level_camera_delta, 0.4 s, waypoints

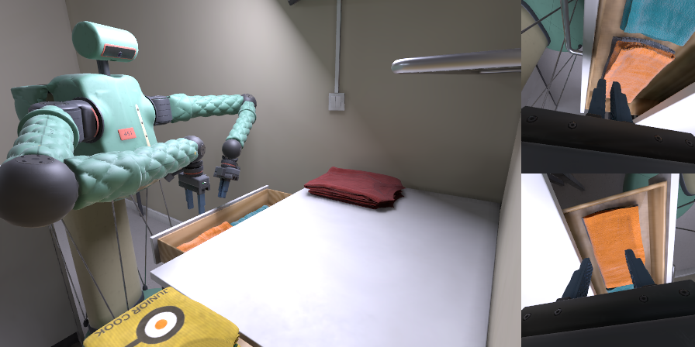R -242 391 931, -4 100 3, -77 -5 64, 50. L -188 444 1185, -24 89 -40, 79 -7 -61, 9. Base. Camera 1285, -1 29 96, 100 4 0

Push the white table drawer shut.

R500500500 L470525547480495509491
